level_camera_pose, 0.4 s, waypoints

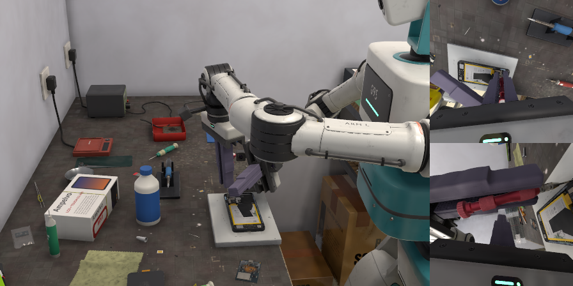R 51 531 946, -48 0 -88, 30 94 -16, 0. L 34 570 1065, 9 99 4, -45 0 89, 11. Base. Camera 646, 0 41 91, 100 -1 0
R513633487452500412530594484000 L509643516509599504455500589011 B500500500

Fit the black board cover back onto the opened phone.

L509643516509599504455500589000
